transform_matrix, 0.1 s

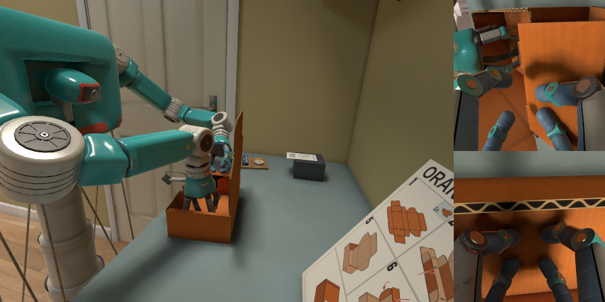R 453 -3 17, 6 11 -99, 68 72 12, 32, tips 0 -21 122, 24 0 123, 0 24 123, -24 0 123. L 455 153 88, 9 -84 -53, -66 35 -66, 34, tips 0 16 117, 30 0 123, 0 -31 123, -19 0 118. Base. Camera 605 -529 373, -16 94 -30, 98 18 2
right matrix: -0.730 0.681 0.059 0.453 0.683 0.723 0.105 -0.003 0.029 0.117 -0.993 0.017; gripper: 0.032; thumb: 0.000 -0.021 0.122; index: 0.024 0.000 0.123; middle: 0.000 0.024 0.123; ring: -0.024 0.000 0.123
left matrix: -0.743 -0.663 0.089 0.455 -0.412 0.349 -0.842 0.153 0.527 -0.662 -0.533 0.088; gripper: 0.034; thumb: 0.000 0.016 0.117; index: 0.030 0.000 0.123; middle: 0.000 -0.031 0.123; ring: -0.019 0.000 0.118
base: 0.000 0.000 0.000

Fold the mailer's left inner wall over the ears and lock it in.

right matrix: -0.730 0.681 0.057 0.456 0.683 0.723 0.105 -0.003 0.030 0.116 -0.993 0.015; gripper: 0.042; thumb: 0.000 -0.032 0.126; middle: 0.000 0.024 0.122; ring: -0.023 0.000 0.123
left matrix: -0.741 -0.666 0.084 0.458 -0.412 0.352 -0.840 0.153 0.530 -0.658 -0.536 0.088; gripper: 0.056; thumb: 0.000 0.041 0.126; middle: 0.000 -0.030 0.123; ring: -0.035 0.000 0.125
